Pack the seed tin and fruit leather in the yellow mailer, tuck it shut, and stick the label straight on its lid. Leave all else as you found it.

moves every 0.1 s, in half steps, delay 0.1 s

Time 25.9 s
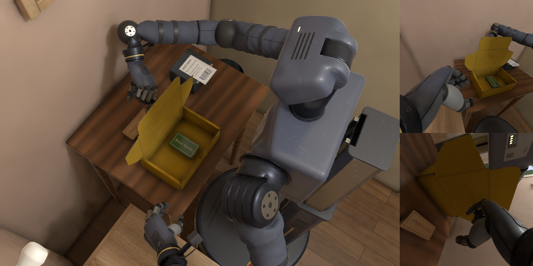C566 R459779395467575443579490440044t515507625i515588626m506544574r490540566l479539560e529753446 L489765305531574560584509446033t515477624i521429625m504429625r488428622l473426609e561773250

R499526508503498503500
R499530508503498503500
R497530507503498503500
R497530507503498503500
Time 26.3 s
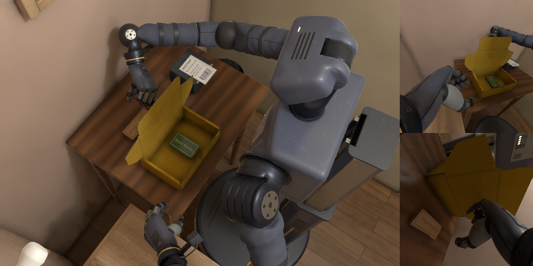C566 R459785397466576445580493441047t515504624i515589626m506544574r490540566l479539560e530754446 L489765305531574560584509446033t515477624i521429625m504429625r488428622l473426609e561773250

R499532508503498503500
R499530508503500503500
R499528508503500503500
R499526508503498503500
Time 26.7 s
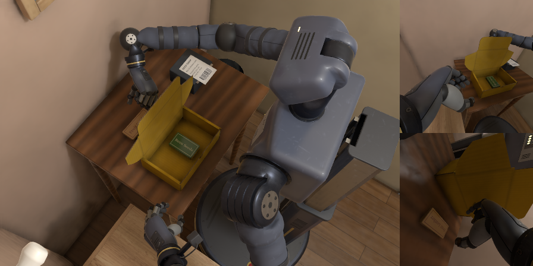C566 R459791398465576446581496441047t515504624i515589626m506544574r490540566l479539560e530755445 L489765305531574560584509446033t515477624i521429625m504429625r488428622l473426609e561773250

R500522506
R499520504501498503500
R499518504503500503500
R499514504
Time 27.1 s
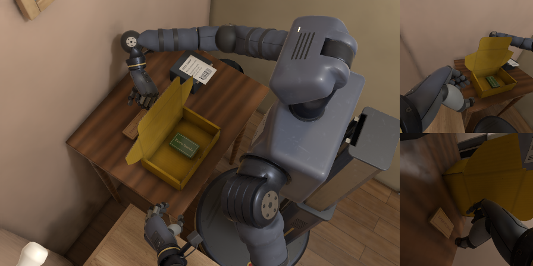C566 R458796400464576446582499443047t515504624i515589626m506544574r490540566l479539560e530756445 L489765305531574560584509446033t515477624i521429625m504429625r488428622l473426609e561773250

R500510504502500501500
R501508503
hold
hold
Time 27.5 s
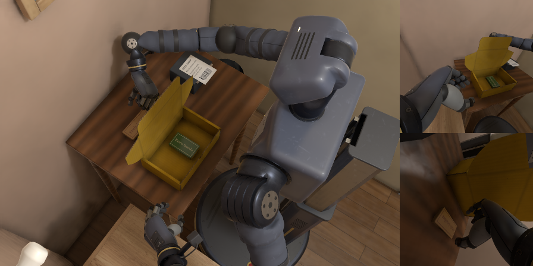C566 R458798400463577448582500442047t515504624i515589626m506544574r490540566l479539560e531757444 L489765305531574560584509446033t515477624i521429625m504429625r488428622l473426609e561773250

hold
R496522494
R492546488
R490560486
R490560488t500504500i500497500
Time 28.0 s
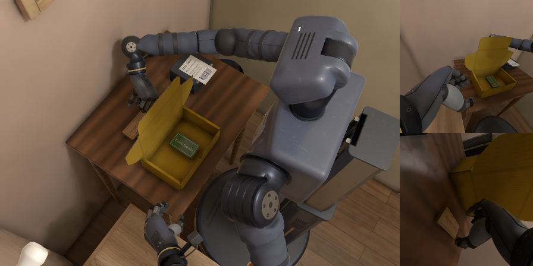C566 R458803399463577447582500443047t515504624i515589626m506544574r490540566l479539560e530758442 L489765305531574560584509446033t515477624i521429625m504429625r488428622l473426609e561773250

R492552488t500505500i500496500
R493542489i500496500
R496524494t500504500i500496500
Rt500504500i500496500
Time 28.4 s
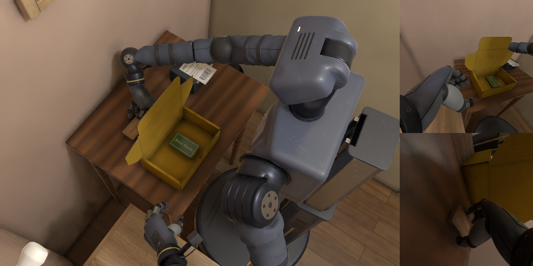C566 R456814396463577447582500443041t515509624i515585626m506544574r490540566l479539560e527760435 L489765305531574560584509446033t515477624i521429625m504429625r488428622l473426609e561773250

Ri500496500
Rt501504500i500495500
Ri500495500
Rt501504500i500495500
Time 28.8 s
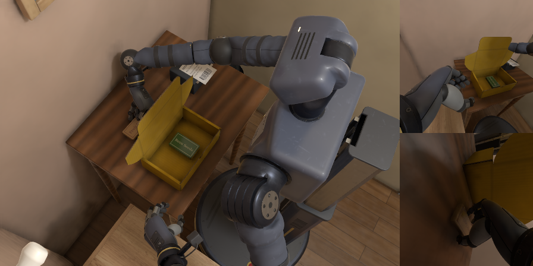C566 R455815396463577447582500442036t514511624i515582626m506544574r490540566l479539560e526760435 L489765305531574560584509446033t515477624i521429625m504429625r488428622l473426609e561773250

Rt501504500i500495500
Rt501504500i501495500
Rt501504500i501494500
Rt501502500i501496500
Rt501508499i501491498m500500498r500500498l500501498
Rt501514498i501486497m500500497r500500497l501500497
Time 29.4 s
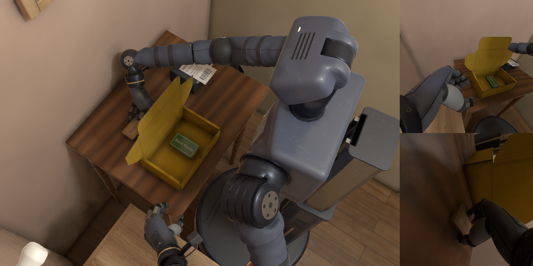C566 R455815396463577447582500442031t514514624i515577626m506544574r490540566l479539560e526760435 L489765305531574560584509446033t515477624i521429625m504429625r488428622l473426609e561773250

R500498500t502515498i502486497m500500497
R500476500t502516498i502486498m500500497r500500497l501501497e503492516
R501452498m500500497r500500497l501500497
R500430500500504496500m500500497
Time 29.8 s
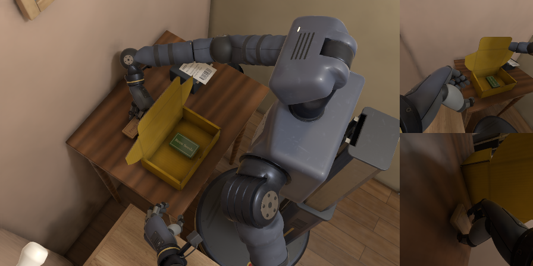C566 R455812396463577448582500442029t515515624i516575625m506544570r490540562l479539556e527759436 L489765305531574560584509446033t515477624i521429625m504429625r488428622l473426609e561773250

R503416499496506492500m500500497r500500497l500500498
R503404497497508490500
R507398494500506489500i501485497m500500497r500501497l500500498
R509394493e496464528
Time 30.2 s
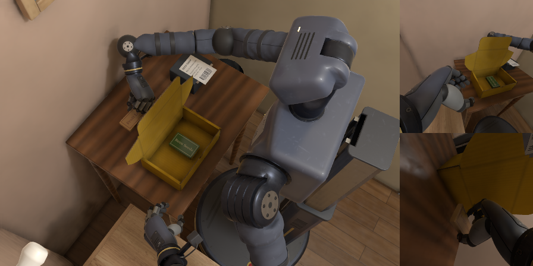C566 R456794396465578449579495439029t515516624i516575625m506544567r490540559l479540554e528756442 L489765305531574560584509446033t515477624i521429625m504429625r488428622l473426609e561773250

R512394492501500496500m500500497l500501498e494450534
R514394490503498497500e491448529
R518394487503496497500m500501498r499501499e487456517
R518396485503494499500e487458512
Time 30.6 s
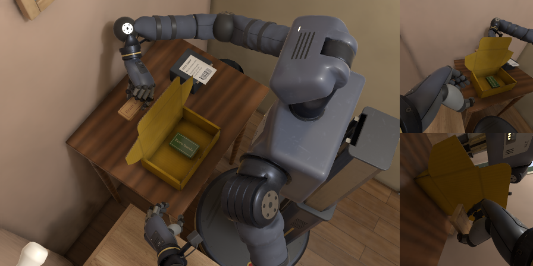C566 R459771394468581450579494439029t515516624i515575625m506544564r490541557l479540552e527747448 L489765305531574560584509446033t515477624i521429625m504429625r488428622l473426609e561773250

R521398484504494500500
R523398483504494501500t500515498r500501499l500501499
R527398480504494501500
R533402476
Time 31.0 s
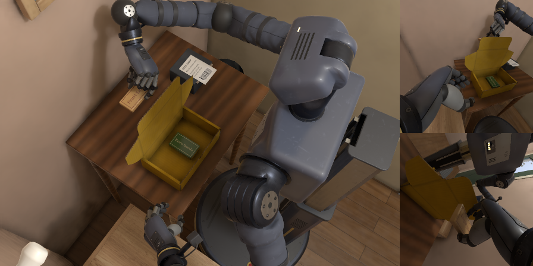C566 R464748391469582452581496442029t515516624i515575625m506545563r490542556l478541551e524738450 L489765305531574560584509446033t515477624i521429625m504429625r488428622l473426609e561774250

R538406472502498501500e492458505
R550418463501506498500e501466513
R563436457499514497500
R573474453495522496500
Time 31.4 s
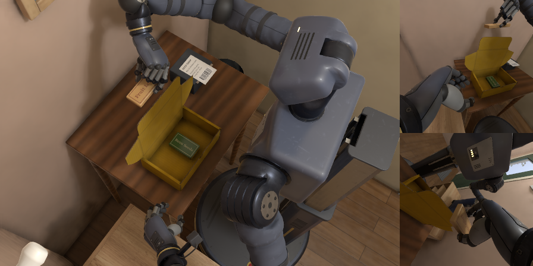C566 R473730383469583454580497440029t515516624i515575625m506545563r490542556l478541551e523729451 L489765305531574560584509446033t515477624i521429625m504429625r488428622l473426609e561773250

R577512454494530493500
R572548463495534492500e551564530
R563572474496536494500
R551588485500534496500
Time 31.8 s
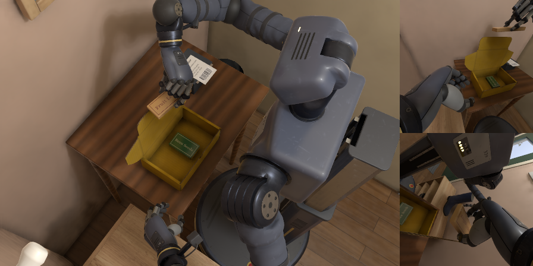C566 R488734375462583459564492424029t515516624i515575625m506545563r490542556l478541551e530736457 L489765305531574560584509446033t515477624i521429625m504429625r488428622l473426609e561773250

R541596494502532494500
R532602499504530495500
R523602500505528498500
R514604503507524498500
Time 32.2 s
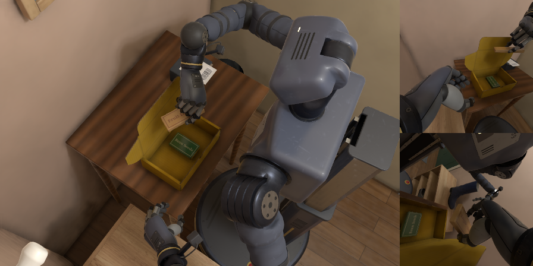C566 R496755374456585471544492410029t515516624i515575625m506545563r490542556l478541551e545749463 L489765305531574560584509446033t515477624i521429625m504429625r488428622l473426609e561774250

R505604504507524498500
R497602501508522501500
R494596500508520501500
R492578499506516500500
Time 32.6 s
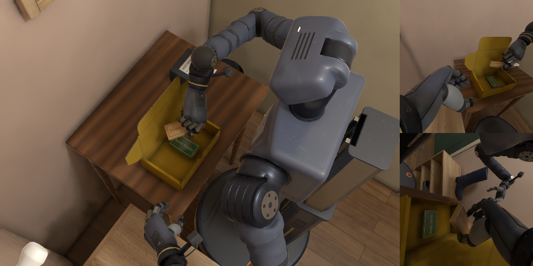C566 R497778375453587484528497404029t515516624i515575625m506545563r490542556l478541551e556758463 L489765305531574560584509446033t515477624i521429625m504429625r488428622l473426609e561774250

R492556499504510501500
R496530500
R497508501502502501500
hold
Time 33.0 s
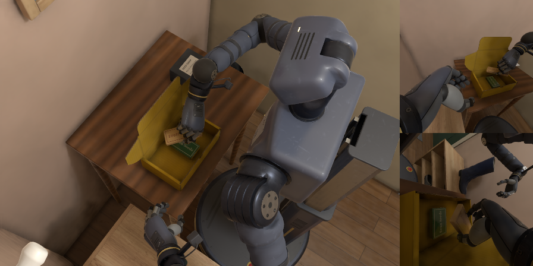C566 R495788375451587489521500402029t515516624i515575625m506545563r490542556l478541551e560763461 L489765305531574560584509446033t515477624i521429625m504429625r488428622l473426609e561774250

R501498498
R501502498
R500522496
R498542495
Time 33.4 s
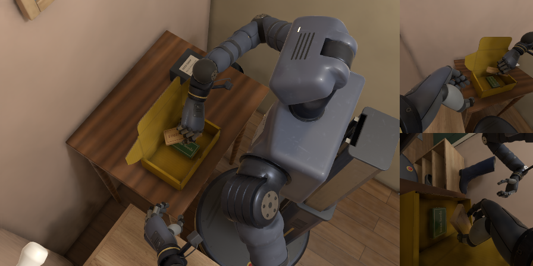C566 R495789375451587490521500402029t515516624i515575625m506545563r490542556l478541551e560763461 L489765305531574560584509446033t515477624i521429625m504429625r488428622l473426609e561774250

R500558496
R501564498
R500558500
R500546500
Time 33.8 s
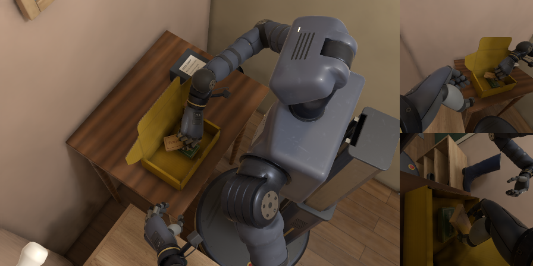C566 R495801374452587490521500402029t515516624i515575625m506545563r490542556l478541551e563767459 L489765305531574560584509446033t515477624i521429625m504429625r488428622l473426609e561774250

R499536502
R500530500t501512498i501489498r500501500
R500516500t500504500i500496500
Rt500499500i500501500r500499500
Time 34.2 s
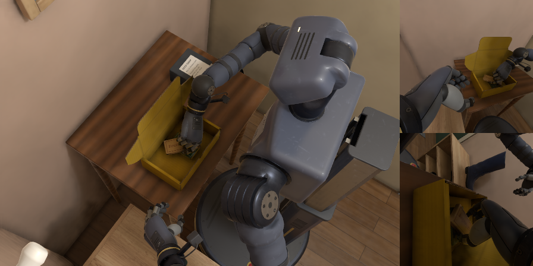C566 R495809374451587490521500402030t515515624i515575625m506545563r490543556l478541551e566770458 L489765305531574560584509446033t515477624i521429625m504429625r488428622l473426609e561774250

R500500500t500498500i500502500r500499500
Rt500497500i500503500
Rt500496500i500504500
Ri500505500m500499505r500500503l501498502
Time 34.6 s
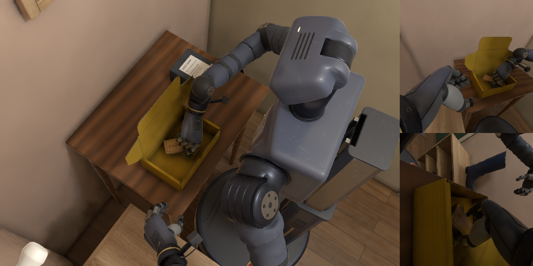C566 R495809374451587490521500402034t514513624i515578625m506545563r490542556l478541551e566770457 L489765305531574560584509446033t515477624i521429625m504429625r488428622l473426609e561774250

Rt500499500m500499506r500499503l501498505
R502496501i500502500m500500506r500499507l500499504
R502474501m500500506l500499503
R500448500500502500500m500500505l500500505
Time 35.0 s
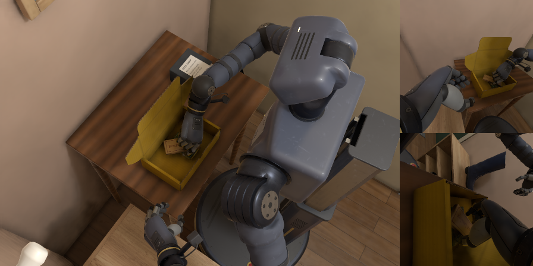C566 R495808374451587490521500402038t514511624i515583625m506544569r490541561l478540555e566770458 L489765305531574560584509446033t515477624i521429625m504429625r488428622l473426609e561774250

R498432499498504499500m500499504r500499503
R499426497499510497500r500500502
R501434492498520495500m500500501r500500502
R503444486495530492500
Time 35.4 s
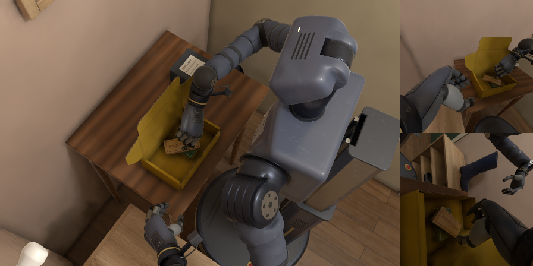C566 R495794374452587492515499401037t514511624i515583625m506543574r490540565l478539559e562767459 L489765305531574560584509446033t515477624i521429625m504429625r488428622l473426609e561774250

R505450481495534490500
R505450476495536490500
R505450474494536487500
R505450474493534485500
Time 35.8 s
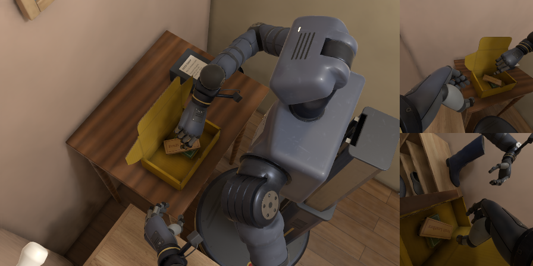C566 R496783369458591500490495401037t514511625i515583625m506544574r490540566l478539559e557768456 L489765305531574560584509446033t515477624i521429625m504429625r488428622l473426609e561774250

R505450474493534485500
R507450477491532484500
R507450481488530481500
R507450486487528478500
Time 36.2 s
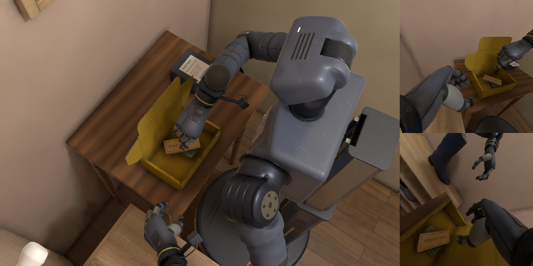C566 R498772364469595503465492407037t514511624i515583625m506544574r490540566l478540559e548769448 L489765305531574560584509446033t515477624i521429625m504429625r488428622l473426609e561774250

R507450492485524477500
R507452498483522477500
R508456507480520473500
R508458514478516473500
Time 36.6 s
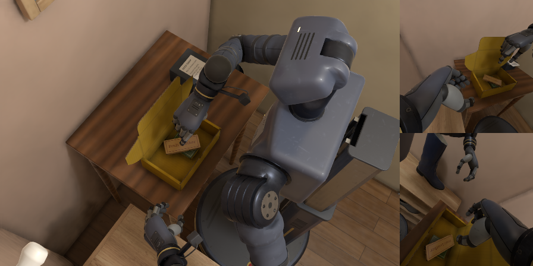C566 R500762363486599495447489416037t514511625i515583625m506544574r490540566l478540559e540768443 L489765305531574560584509446033t515477624i521429625m504429625r488428622l473426609e561774250

R507460520478514474500
R508462524477514476500e510506502
R508464529475512476500
R510466531473512475500
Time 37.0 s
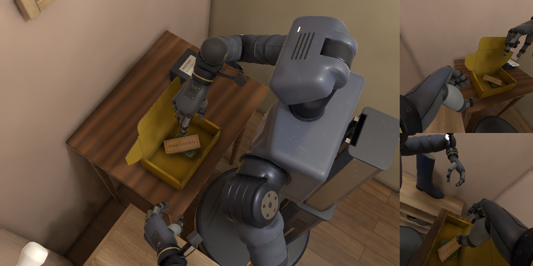C566 R502753367504598478436486425037t514511625i515583625m506544574r490540566l478540559e540768444 L489765305531574560584509446033t515477624i521429625m504429625r488428622l473426609e561773250

R511466534472512477500
R510468536474512478500
R511470538474510478500
R510470536474510479500
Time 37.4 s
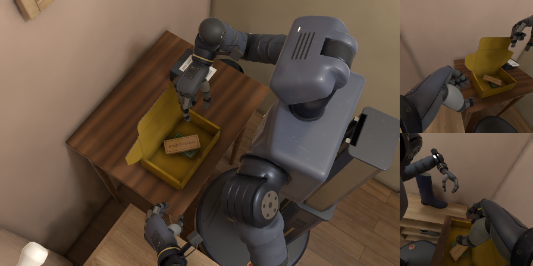C566 R505745373517589458427483434037t514511625i515583625m506544574r490540566l478540559e546769446 L489765305531574560584509446033t515477624i521429625m504429625r488428622l473426609e561773250

R508476531478508483500
R507482522485506488500
R505492510492504493500
R501498503
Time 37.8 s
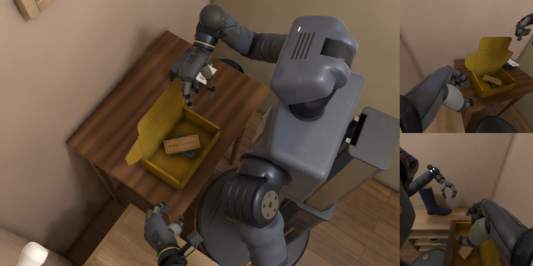C566 R507740379524580445421482441037t514511624i515583625m506544574r490540566l478540559e551771449 L489765305531574560584509446033t515477624i521429625m504429625r488428622l473426609e561773250

hold
hold
Rt501499500i500501500m500500501
Rt500495501i501507501m499501512r500500504l501499501
Rt500486501i503513501m498509532r499501525l502497513
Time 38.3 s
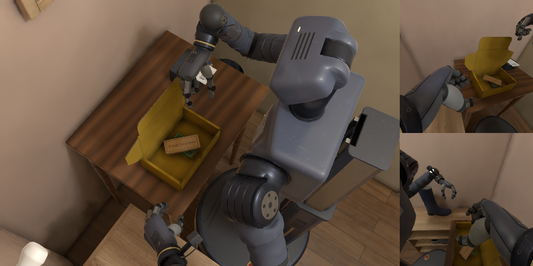C566 R507740379524580444421483441038t515511625i515583625m506544575r490540566l478539559e552771449 L489765305531574560584509446033t515477624i521429625m504429625r488428622l473426609e561773250

Rt500481499i505519499m498537547r496527551l499509538
Rt501483498i505513499m498559538r497555551l493541547
Rt501489497i504510498m499553519r498559531l491565529
Rm500527503r500543507l494556506
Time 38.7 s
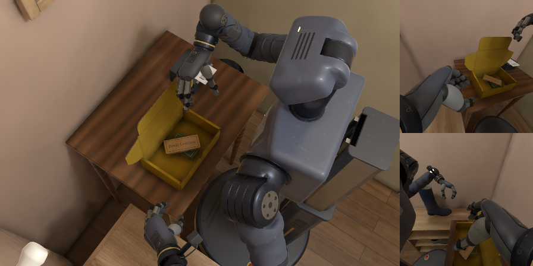C566 R507740379524580445421483441089t515491624i520603625m503587625r487575621l475559606e552771449 L489765305531574560584509446033t515477624i521429625m504429625r488428622l473426609e561773250

Rm501511499r501520498l499528495
Rr500509498l501510496
Rr500504499 B497500502
Rm500501500 B489500506
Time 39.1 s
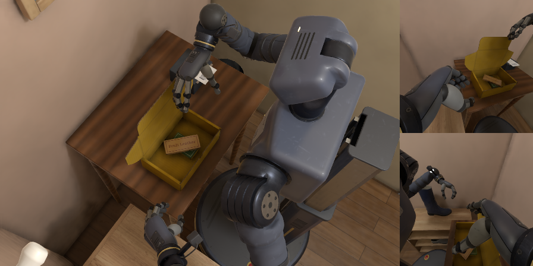C566 R507740379524580445421483441096t515488623i521605624m504606625r487606622l472603603e552771449 L489765305531574560584509446033t515477624i521429625m504429625r488428622l473426609e561773250

B477500512
B464500516
R508496495 B454499521
L508498496 B446499526
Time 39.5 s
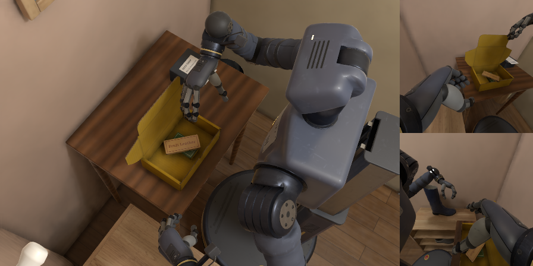C566 R515740371527580446424483437096t515487623i521605624m504606625r487607622l472604602e555771444 L501766296528574561586508450033t515477624i521429625m504429625r488428622l473426609e573773245

B440499530
B436499532
B436498536
B437498535
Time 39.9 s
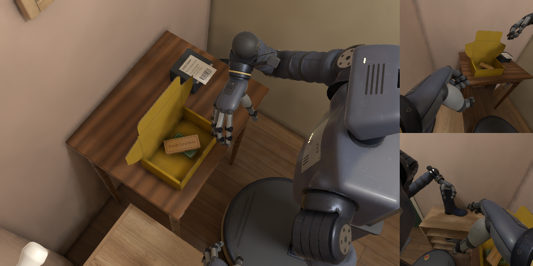C566 R537740354532580449430483430096t515487623i521605624m504606625r487607622l472604602e569771431 L530766278522574564591509458033t515477624i521429625m504429625r488428622l473426609e604773235

R500500500 B441499532
B448499528
B457499525
B467500519
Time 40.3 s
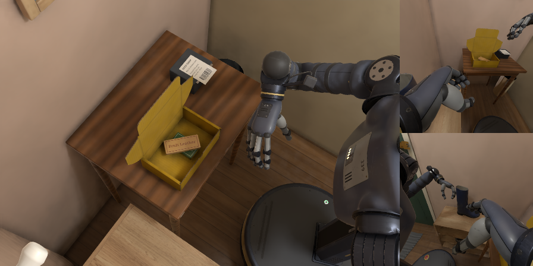C566 R559740340536580452437483424096t515487623i521605624m504606625r487607622l472604602e584771420 L559765263515574565594509467033t515477624i521429625m504429625r488428622l473426609e638773228

R495502502 B478500511
B490500506
hold
hold
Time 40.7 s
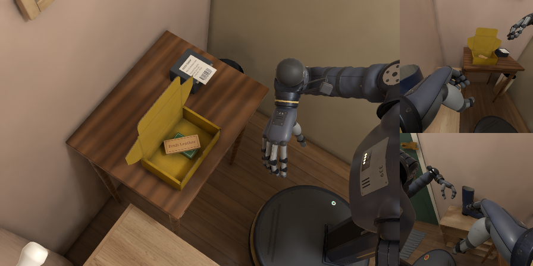C566 R567740336537580453439482422096t515487623i521605624m504606625r487607622l472604602e591771416 L569765260514574566595509470033t515477624i521429625m504429625r488428622l473426609e652773226

hold
hold
hold
hold
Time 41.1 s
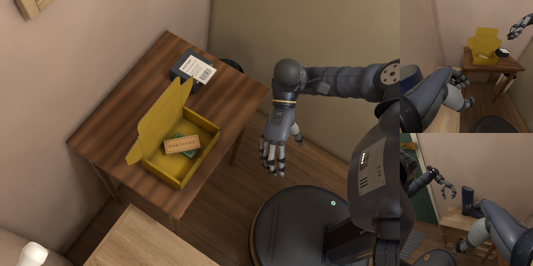C566 R566740336538580453440483422096t515487623i521605624m504606625r487607622l472604602e590771416 L568765260514574566595509470033t515477624i521429625m504429625r488428622l473426609e652773226

hold
hold
hold
hold
